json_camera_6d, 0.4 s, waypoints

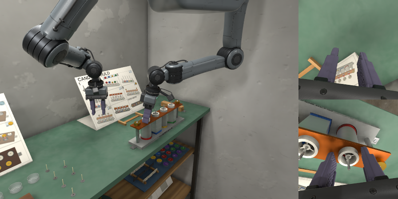R -12 85 918, -20 91 37, -16 34 -93, 48. L -245 59 951, 0 94 35, -100 2 -4, 37. Base. Camera 521, 0 -94 -35
{"right": {"position": [-0.012, 0.085, 0.918], "rotation": [0.967, 0.241, -0.078, -0.160, 0.343, -0.926], "gripper": 0.048}, "left": {"position": [-0.245, 0.059, 0.951], "rotation": [0.041, 0.350, -0.936, -0.999, 0.017, -0.037], "gripper": 0.037}, "base": [0.000, 0.000, 0.000]}

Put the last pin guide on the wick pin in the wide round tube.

{"right": {"position": [-0.011, 0.073, 0.914], "rotation": [0.967, 0.241, -0.078, -0.160, 0.344, -0.925], "gripper": 0.053}, "left": {"position": [-0.245, 0.059, 0.951], "rotation": [0.041, 0.350, -0.936, -0.999, 0.017, -0.037], "gripper": 0.037}, "base": [0.000, 0.000, 0.000]}
